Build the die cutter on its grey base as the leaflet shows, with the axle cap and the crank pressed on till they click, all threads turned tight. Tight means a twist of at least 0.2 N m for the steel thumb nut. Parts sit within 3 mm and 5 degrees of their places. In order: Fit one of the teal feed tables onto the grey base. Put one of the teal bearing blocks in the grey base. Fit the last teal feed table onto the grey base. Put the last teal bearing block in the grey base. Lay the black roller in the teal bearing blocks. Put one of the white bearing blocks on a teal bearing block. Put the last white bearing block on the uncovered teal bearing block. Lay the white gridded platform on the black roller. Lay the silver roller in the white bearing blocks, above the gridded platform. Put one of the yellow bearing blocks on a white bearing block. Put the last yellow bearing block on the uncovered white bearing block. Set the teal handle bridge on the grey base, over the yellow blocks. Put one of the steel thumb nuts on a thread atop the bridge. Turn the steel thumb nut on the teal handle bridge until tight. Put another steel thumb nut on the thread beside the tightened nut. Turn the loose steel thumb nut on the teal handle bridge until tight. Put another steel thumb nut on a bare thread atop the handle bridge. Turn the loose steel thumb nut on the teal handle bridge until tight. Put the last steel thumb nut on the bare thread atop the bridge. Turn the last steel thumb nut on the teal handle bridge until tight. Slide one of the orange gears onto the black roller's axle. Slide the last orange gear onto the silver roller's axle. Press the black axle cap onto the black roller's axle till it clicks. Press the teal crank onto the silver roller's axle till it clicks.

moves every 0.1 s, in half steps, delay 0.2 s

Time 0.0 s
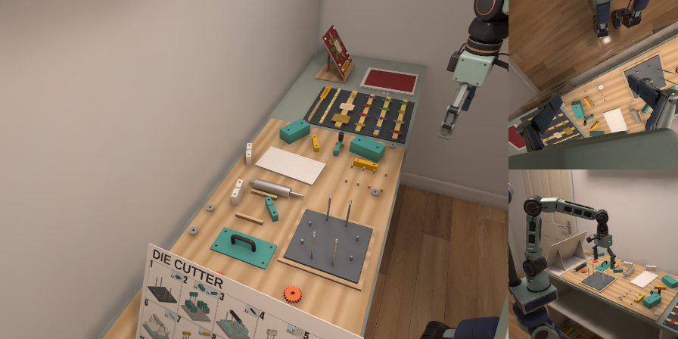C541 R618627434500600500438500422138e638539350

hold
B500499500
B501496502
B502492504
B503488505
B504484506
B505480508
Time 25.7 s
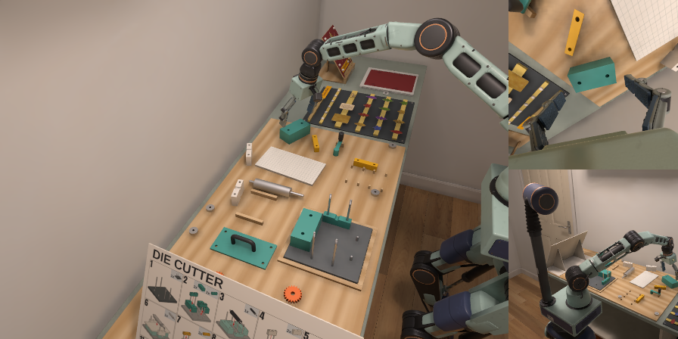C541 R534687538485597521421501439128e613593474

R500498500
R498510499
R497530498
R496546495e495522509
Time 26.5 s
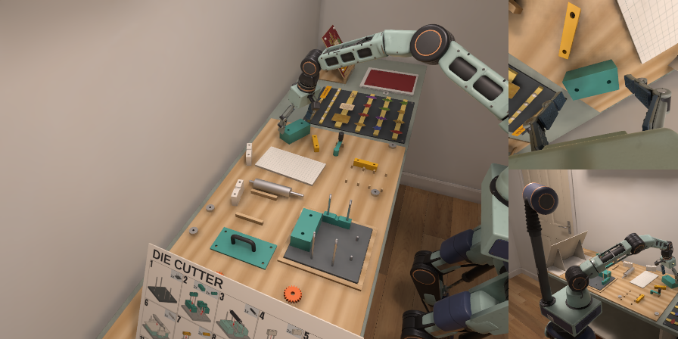C541 R533696538484596522421501439128e612598476

hold
R500500500
R500498500500500500460
R500498500500500500460
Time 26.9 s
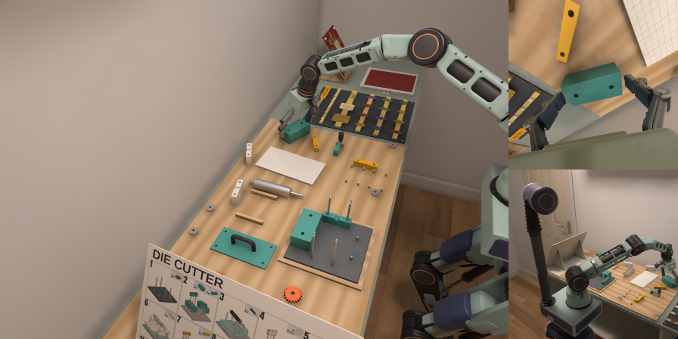C541 R533698538484596522421501439128e612598476

R500500500500500500460
R500500500500500500460
R500500500500500500460
R500500500500500500490
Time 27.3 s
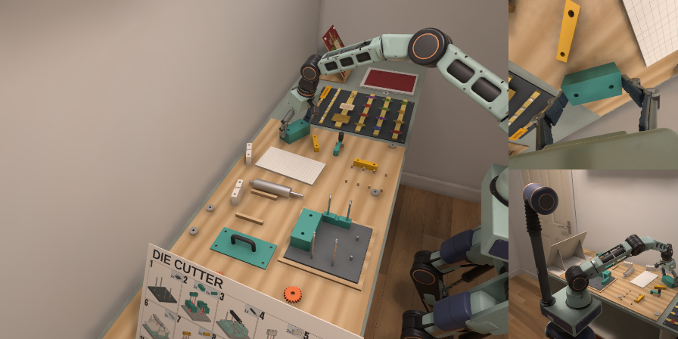C541 R533698538484596522421501439110e612598476

R500500500500500500490
R500500500500500500490
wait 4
R502474485500498500500
R505446468500496500500
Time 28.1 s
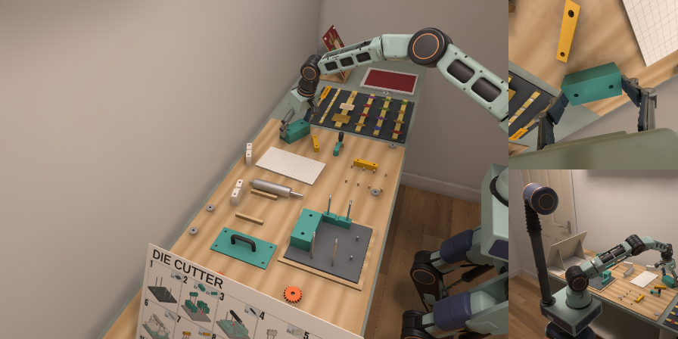C541 R533698538484596522421501439109e612598476

R510424448500494500500
R515424432498492499500
R516424421499490497500
R516428417499490497500
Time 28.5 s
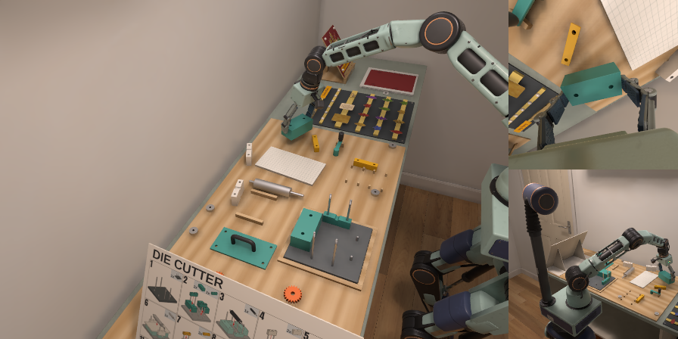C541 R535684527483596521423501436109e617582471

R515428416498492499500e537430461
R516428414498492499500
R519434413497492498500
R518442411497492498500
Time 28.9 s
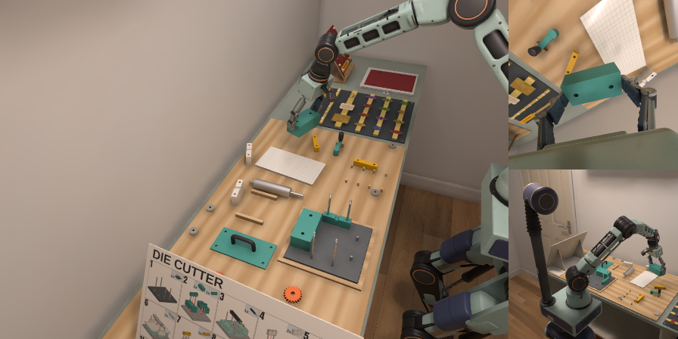C541 R539668509482596521428501431109e624566461

R519452404498492499500
R519464397498490499500
R521478394498490499500
R522490392498492499500
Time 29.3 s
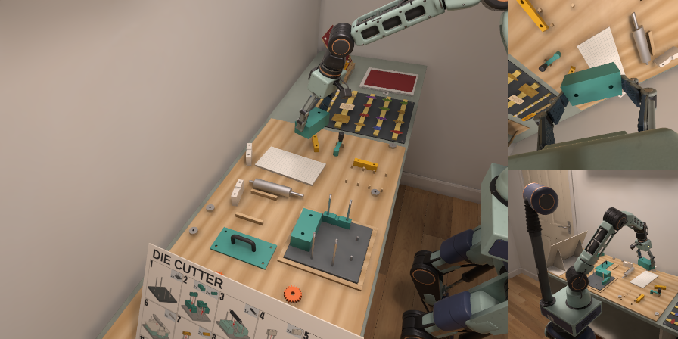C541 R543658488481596519433501426109e631554449

R523496390498492499500
R522498392498492499500
R519500393498492499500e518478457
R522500392497492498500
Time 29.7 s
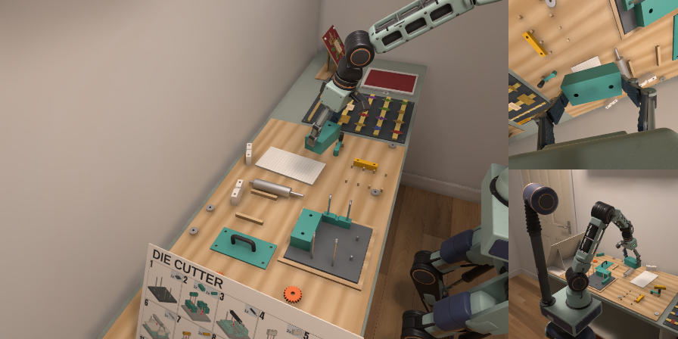C541 R547656464480596517437501422109e636546436

R522498392498490499500
R522498392498490499500
R522500392498492499500
R521500394498492499500
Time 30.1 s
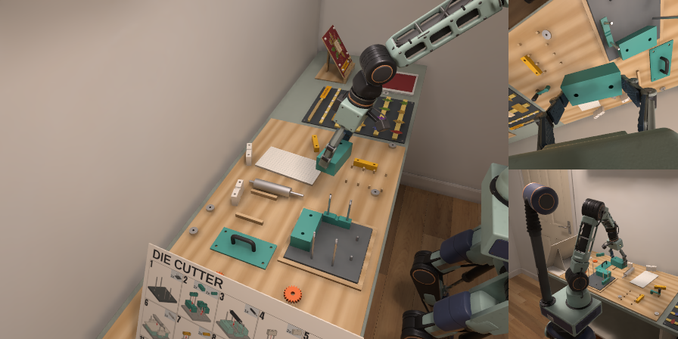C541 R552656440479597515443500418109e641542425

R521498394498490499500
R522500392498490499500
R522512395500492500500
R520530403500492500500
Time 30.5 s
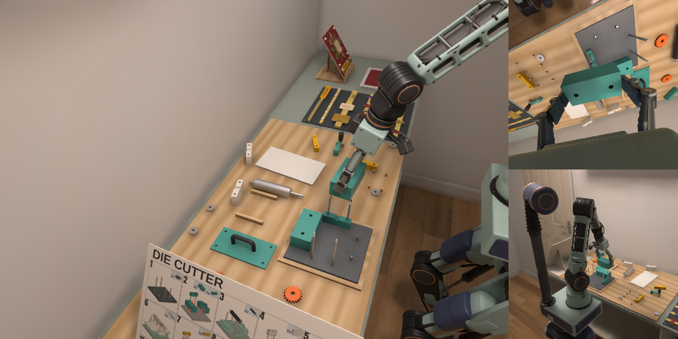C541 R556656417478597513448500414109e644539416

R515558423498492499500
R511584446498490499500
R503598472497490501500e420528525
R502598489499492502500e422532519
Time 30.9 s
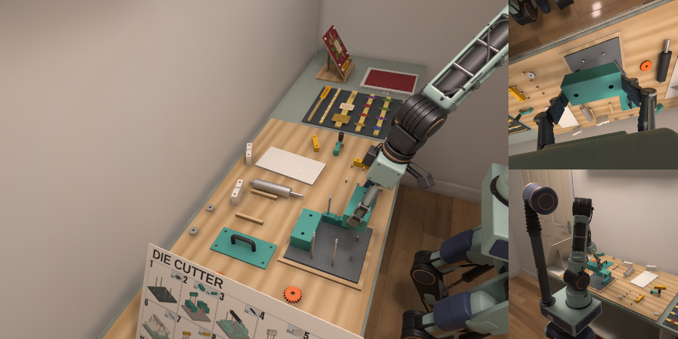C541 R560668400478597513454501411109e636541416

R501580498
R501558498499498502500
R502534501
R501518503
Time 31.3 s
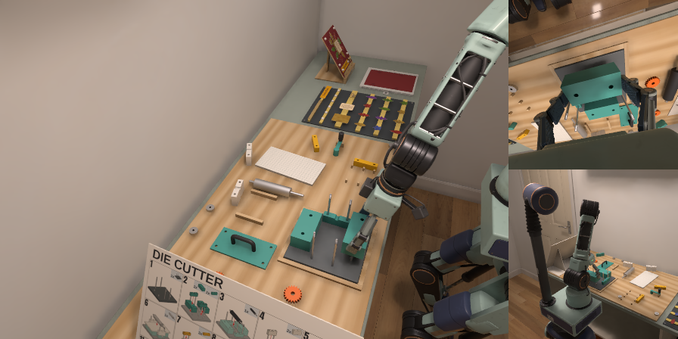C541 R560686398477597511457500410109e621548418

R499508502
R500502500
hold
hold
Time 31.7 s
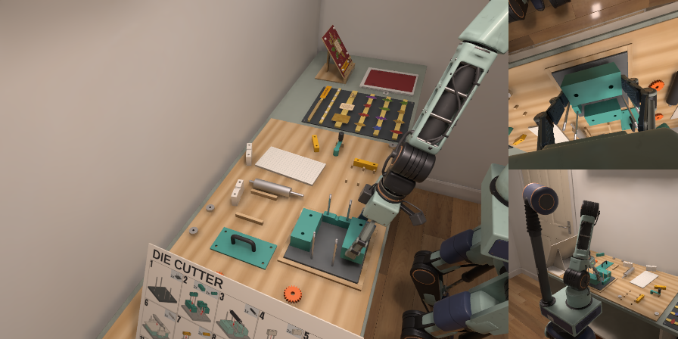C541 R560689398476597511457500410109e619549417

R499502502
R499504502503500499500
R499506502
R500506500
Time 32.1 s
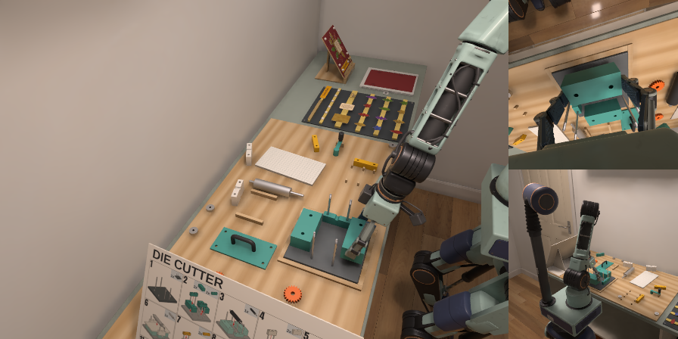C541 R560689398476597511457500410109e618549417

R500508500
R500512500
R500520500
R500524500
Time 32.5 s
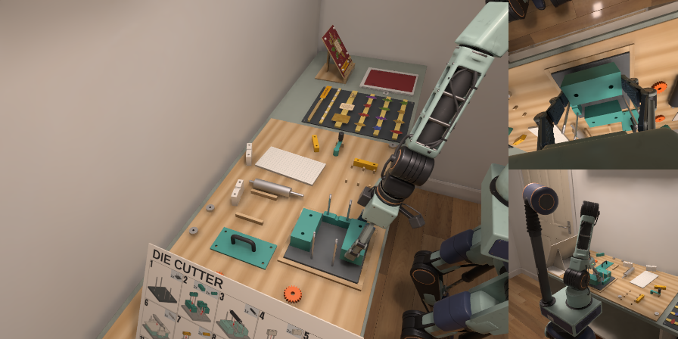C541 R560691398477596512457501410109e616550416

R500514500
R500504500
R500502500500500500500
hold
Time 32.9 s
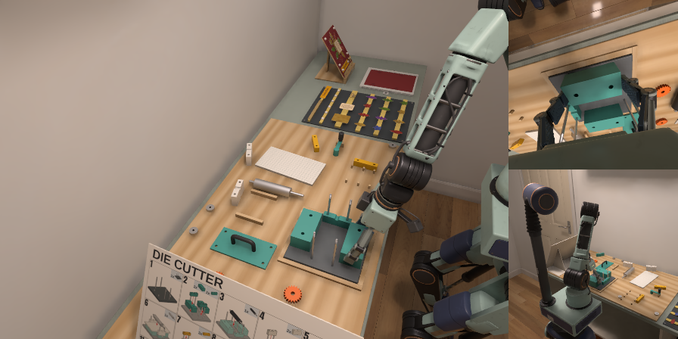C541 R560694398476596512457500410109e614552416

R500502500500500500514
hold
hold
hold
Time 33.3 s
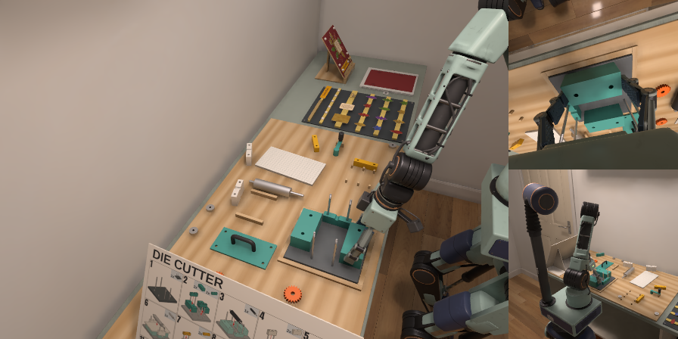C541 R560695398476596511457500410116e614552416

R500494500
R500470500
R500440500500498500500
R500414500498490503500
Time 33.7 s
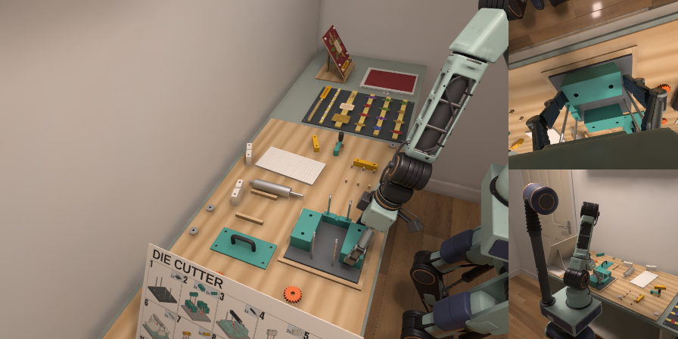C541 R560692398476596512457500410123e616550416

R496402500497482505500
R470416508496478507500e566476522
R438436515496476507475
R411466522494476506500
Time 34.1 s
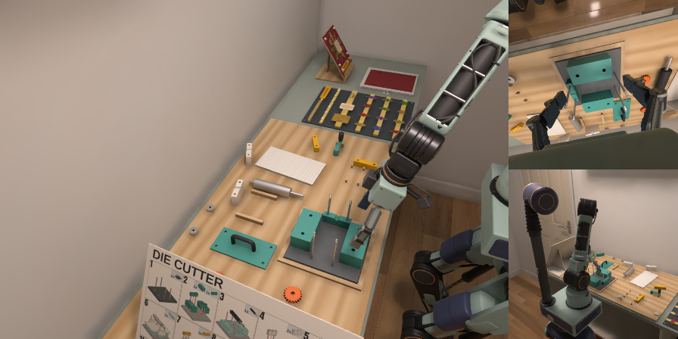C541 R557673399471595507468497405123e633543419

R398486523495478509500
R394498526497478510500
R394498526498478511500
R393502528497478512500
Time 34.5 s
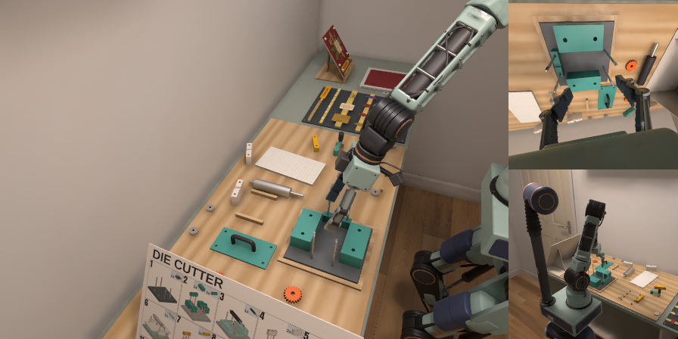C541 R537668404466594498485493401098e625548431

R393506528497478512500e446558561
R393512528499478513500e444568560
R396520527499478513500e444572551
R400530524499478513500e443576545
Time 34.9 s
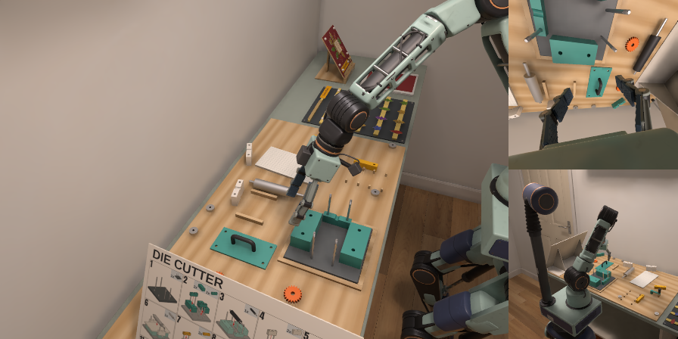C541 R514669410460591491503491400098e613561444

R402538524499478513500
R416538520499482513500
R435532515500486512500
R464518506
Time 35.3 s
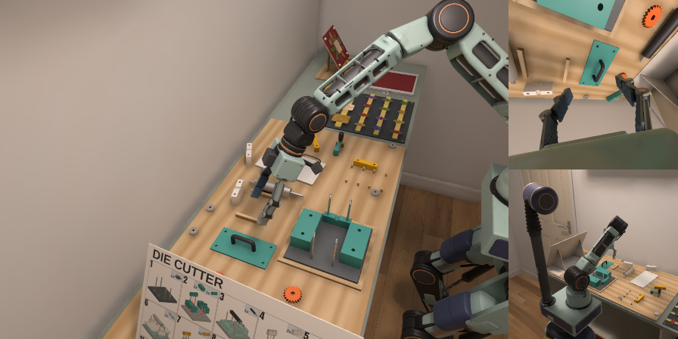C541 R493676415455588483519491402098e601579453

R487506502501498505500
R498500499
hold
hold
